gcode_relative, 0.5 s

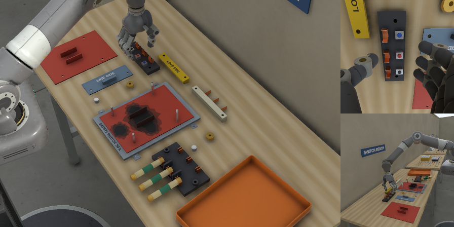R 615 370 940, -2 0 -100, -100 -9 2, 70, tips 0 -48 175, 30 46 178, 0 46 178, -30 46 178. Base. Camera 136 -1093 2293, 25 61 -75, 91 -42 -4

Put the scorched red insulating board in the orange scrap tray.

G91 G1 X-36.3 Y-93.7 Z22.4 A0.0 B-0.5 C-27.1 S67.9
M100 (thumb) 0.0 -4.3 0.1
M100 (index) 0.0 0.7 0.0
M100 (middle) 0.0 0.8 0.2
M100 (ring) 0.0 2.3 0.0
